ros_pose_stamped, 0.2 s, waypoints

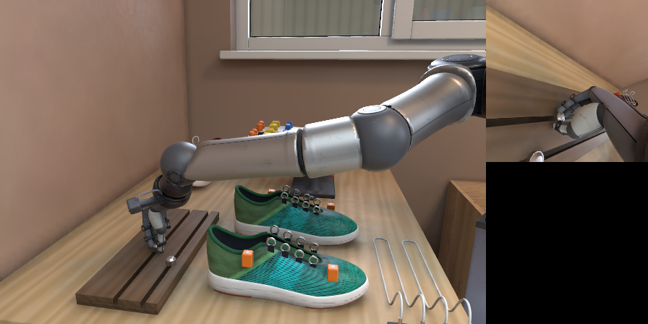R 505 -502 33, 0 0 -100, -14 -99 0, 14, tips 13 23 105, 20 49 106, 5 50 106, -8 34 55. Base. Camera 855 112 382, -66 -70 -27, -73 68 0
pose: {position: {x: 0.5046, y: -0.5017, z: 0.0327}, orientation: {x: -0.998, y: 0.069, z: 0.001, w: 0.000}}
gripper: {position: 0.0136}
thumb: {thumb_x: 0.0126, thumb_y: 0.0234, thumb_z: 0.1049}
index: {index_x: 0.0204, index_y: 0.0491, index_z: 0.1059}
middle: {middle_x: 0.0055, middle_y: 0.0502, middle_z: 0.1056}
ring: {ring_x: -0.0081, ring_y: 0.0338, ring_z: 0.0554}
base: {forward: 0.0000, left: 0.0000, turn_left: 0.000}

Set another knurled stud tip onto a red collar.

pose: {position: {x: 0.5046, y: -0.5017, z: 0.0427}, orientation: {x: -0.997, y: 0.073, z: 0.002, w: -0.001}}
gripper: {position: 0.0000}
thumb: {thumb_x: 0.0136, thumb_y: 0.0357, thumb_z: 0.1019}
index: {index_x: 0.0199, index_y: 0.0480, index_z: 0.1052}
middle: {middle_x: 0.0055, middle_y: 0.0458, middle_z: 0.1038}
ring: {ring_x: -0.0082, ring_y: 0.0338, ring_z: 0.0534}
base: {forward: -0.0002, left: -0.0002, turn_left: -0.001}
